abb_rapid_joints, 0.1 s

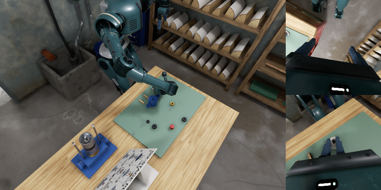R joints 89 49 -122 77 -40 86 -129, 386 -259 38, -58 46 -67, 62 78 0, 16. L joints 110 36 -78 130 -62 97 -82, 271 98 273, 0 0 -100, 0 100 0, 110. Torso joints 388. Base. Camera 599 -1000 937, -23 56 -79, 91 41 2
T_ROB_R: MoveAbsJ [89.4,48.9,-121.5,77.1,-40.0,85.7,-129.0], vmax, fine, tool0;
T_ROB_R: g_MoveTo 16.0;
T_ROB_L: MoveAbsJ [109.8,35.7,-78.0,130.5,-62.2,96.7,-81.8], vmax, fine, tool0;
T_ROB_L: g_MoveTo 110.0;
Set_torso [387.9];
Set_base [0.0,0.0,0.0];

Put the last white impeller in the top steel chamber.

T_ROB_R: g_MoveTo 13.5;
